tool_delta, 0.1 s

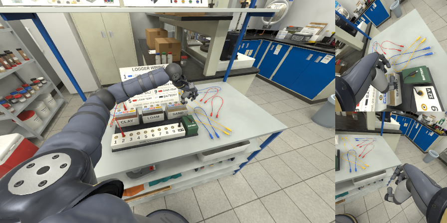R 489 270 146, -30 94 18, 51 0 86, 15, tips 17 26 106, 17 68 108, 6 44 74, -9 40 66, -22 39 60. L 120 387 505, 0 100 0, -84 0 -54, 15, tips 17 -26 106, 17 -68 108, 6 -43 74, -10 -40 66, -21 -39 60. Base. Head 31 42. Camera 570, 0 67 74, 100 0 0

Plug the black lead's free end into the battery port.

R500500500500500500501t500500500i500500500m500500500r500501500l500500500 L513500530499499500499t500500500i500500500m500500499r500500500l501500500 B500500500
